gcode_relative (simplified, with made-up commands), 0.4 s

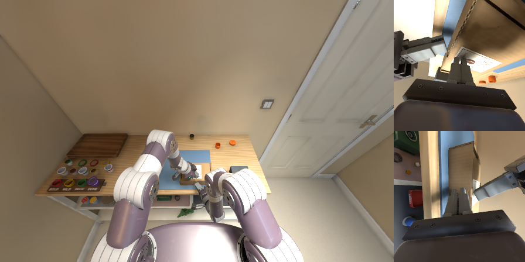R 415 -4 51, 82 44 -36, 32 17 93, 7. L 464 0 89, 13 -48 -87, 96 27 0, 5. Base. Camera 26 0 908, 73 0 -69, 0 -100 0

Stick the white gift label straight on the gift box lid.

T1 G91 G1 X-12.9 Y-45.2 Z30.8 A-1.6 B2.7 C-0.1 S50.2
T2 G91 G1 X1.2 Y14.5 Z45.4 A0.5 B0.4 C1.5 S50.0
